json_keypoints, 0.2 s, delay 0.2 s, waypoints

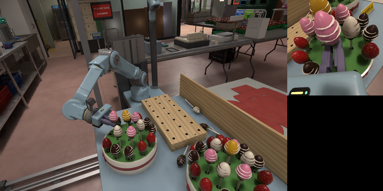R 640 -286 155, 65 73 -19, 75 -66 1, 5. Base. Camera 1153 -314 556, -83 26 -50, 34 94 -7
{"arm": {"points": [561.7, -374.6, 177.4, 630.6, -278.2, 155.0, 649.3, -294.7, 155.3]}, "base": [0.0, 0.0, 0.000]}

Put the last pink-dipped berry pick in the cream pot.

{"arm": {"points": [561.4, -374.9, 169.0, 630.1, -277.7, 149.0, 649.8, -295.1, 149.3]}, "base": [0.0, -0.4, 0.000]}
